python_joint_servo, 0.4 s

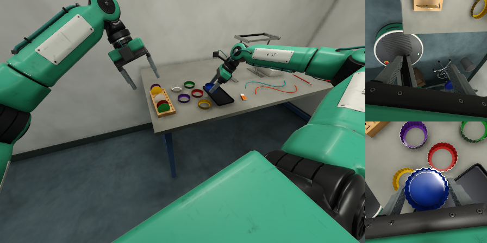R joints -36 106 31 94 -56 62 -47, 583 -496 92, 29 40 -87, 79 -62 -2, 79. L joints 96 -1 -67 64 111 -106 57, 559 -132 241, -34 -25 -91, -24 -91 34, 88. Torso joints 475. Camera 124 -43 466, 59 -34 -73, -50 -87 0
right.servo_j([-0.634, 1.849, 0.534, 1.634, -0.970, 1.074, -0.817])
right.gripper.move(0.079)
left.servo_j([1.684, -0.019, -1.172, 1.118, 1.939, -1.850, 0.990])
left.gripper.move(0.088)
torso.move(0.475)

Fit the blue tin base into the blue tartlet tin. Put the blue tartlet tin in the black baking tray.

right.servo_j([-0.705, 1.895, 0.509, 1.451, -1.015, 1.120, -0.847])
right.gripper.move(0.075)
